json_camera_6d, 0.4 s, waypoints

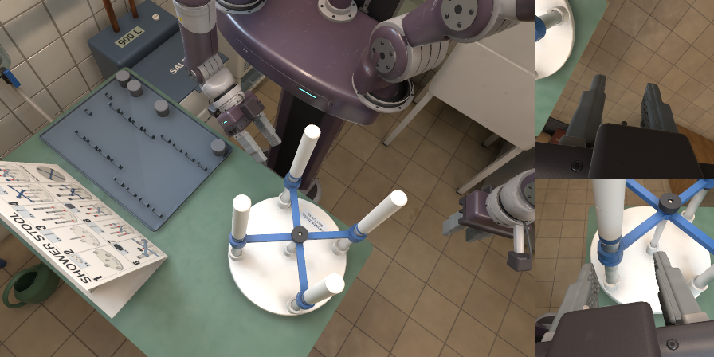R -2 -67 806, 58 75 31, -51 64 -58, 54. L 374 102 698, -10 42 90, 96 27 -2, 36. Base. Camera 968, 10 -42 -90
{"right": {"position": [-0.002, -0.067, 0.806], "rotation": [0.636, -0.180, -0.750, -0.506, 0.636, -0.582], "gripper": 0.054}, "left": {"position": [0.374, 0.102, 0.698], "rotation": [0.253, -0.867, 0.430, 0.962, 0.273, -0.016], "gripper": 0.036}, "base": [0.000, 0.000, 0.000]}

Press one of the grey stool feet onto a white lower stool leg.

{"right": {"position": [-0.091, -0.087, 0.934], "rotation": [0.906, 0.014, -0.424, -0.298, 0.733, -0.612], "gripper": 0.054}, "left": {"position": [0.375, 0.102, 0.698], "rotation": [0.253, -0.867, 0.430, 0.962, 0.273, -0.017], "gripper": 0.036}, "base": [0.000, 0.000, 0.000]}
